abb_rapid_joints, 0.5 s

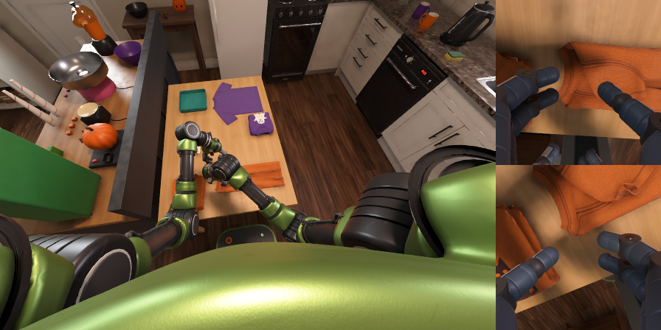R joints -43 -1 112 14 -72 155, 393 94 142, 7 0 -100, -39 -92 -3, 36, tips 0 -27 146, 12 26 147, -12 26 146. L joints -7 11 98 41 -103 111, 508 95 142, -7 0 -100, 0 -100 0, 36, tips 0 27 146, 12 -26 146, -12 -26 146. Torso joints 708. Base. Camera 95 -9 892, 43 -6 -90, -15 -99 0
T_ROB_R: MoveAbsJ [-42.9,-0.6,112.0,14.0,-71.9,154.7], vmax, fine, tool0;
T_ROB_R: g_MoveTo 36.2;
T_ROB_R: Set_thumb [0.0,-27.4,145.6];
T_ROB_R: Set_index [11.5,25.8,146.6];
T_ROB_R: Set_middle [-11.5,26.0,146.4];
T_ROB_L: MoveAbsJ [-7.1,11.1,98.1,41.5,-102.9,110.7], vmax, fine, tool0;
T_ROB_L: g_MoveTo 35.7;
T_ROB_L: Set_thumb [0.0,27.1,145.6];
T_ROB_L: Set_index [11.5,-25.6,146.4];
T_ROB_L: Set_middle [-11.5,-25.7,146.5];
Set_torso [707.7];
Set_base [0.0,0.0,0.0];

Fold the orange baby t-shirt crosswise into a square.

T_ROB_R: MoveAbsJ [-42.9,-0.9,111.3,14.0,-71.0,154.5], vmax, fine, tool0;
T_ROB_R: Set_thumb [0.0,-27.5,145.6];
T_ROB_R: Set_index [11.5,25.6,146.5];
T_ROB_R: Set_middle [-11.5,26.2,146.3];
T_ROB_L: MoveAbsJ [-7.1,10.9,97.3,41.4,-102.2,110.1], vmax, fine, tool0;
T_ROB_L: g_MoveTo 35.8;
T_ROB_L: Set_thumb [0.0,27.2,145.5];
T_ROB_L: Set_index [11.5,-25.7,146.3];
T_ROB_L: Set_middle [-11.5,-25.8,146.4];
Set_torso [677.1];
Set_base [0.1,-0.1,0.0];
